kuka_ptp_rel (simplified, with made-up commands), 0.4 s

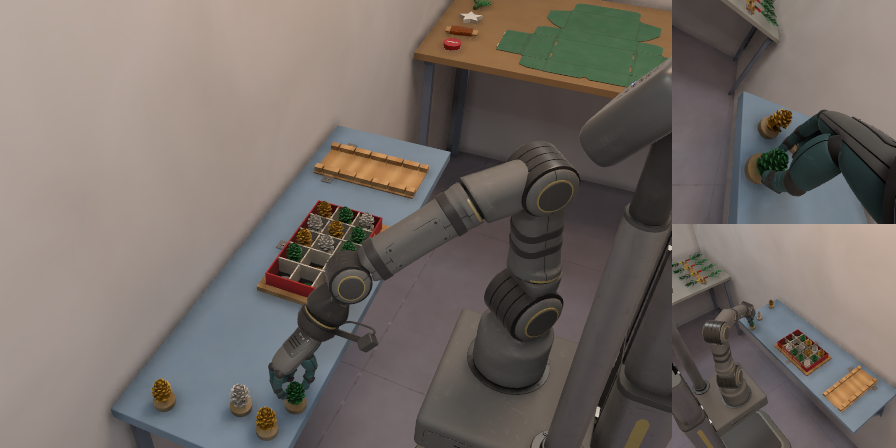R joints -48 -3 -8 122 17 26 -26, 351 288 44, 0 -1 -100, 60 80 -1, 14, tips 13 19 104, 13 56 105, 5 36 62. Torso joints 420. Base. Camera 13 876 966, 31 -69 -65, -91 -41 0

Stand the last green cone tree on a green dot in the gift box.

PTP_REL {A1 0.18, A2 -0.65, A3 0.01, A4 -0.45, A5 -0.60, A6 1.06, A7 0.50}
GRIP(0.0)
SET_thumb({thumb_x 0.4, thumb_y 5.4, thumb_z -2.1})
SET_index({index_x 0.1, index_y -4.3, index_z -1.5})
SET_middle({middle_x 0.1, middle_y 0.1, middle_z -3.4})
